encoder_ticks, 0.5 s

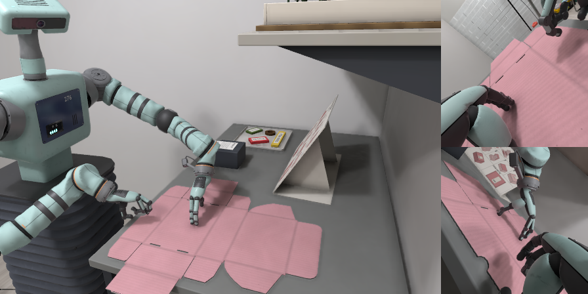R joints 14 30 -50 132 11 -92 79, 370 -81 18, 30 6 -95, 93 18 31, 28, tips 13 11 90, 13 68 91, 5 37 63. L joints 62 22 -52 63 104 -71 -28, 533 -13 13, 1 -3 -100, -8 100 -3, 81, tips 13 8 102, 18 -89 104, 3 -90 105. Torso joints 275. Base. Camera 842 -782 578, -26 88 -39, 96 27 -3
2203,2391,1484,3555,2171,1003,2952,28,13,11,90,13,68,91,5,37,63,2757,2297,1455,2769,3231,1241,1727,81,13,8,102,18,-89,104,3,-90,105,275,0,0,2048

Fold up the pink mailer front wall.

2150,2489,1507,3614,2182,1062,2942,28,13,12,90,13,68,91,5,37,63,2752,2280,1416,2824,3158,1273,1833,78,13,6,103,18,-89,104,4,-81,107,275,0,0,2048
